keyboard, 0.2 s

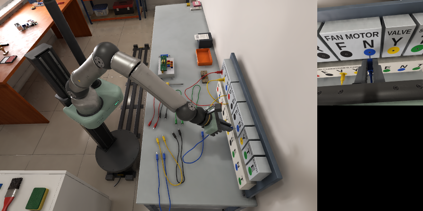R 232 669 382, 82 57 -3, -3 -1 -100, 11. Base. Camera 1710, -8 79 61, 99 10 0

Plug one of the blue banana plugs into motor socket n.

> d4 f1 x11
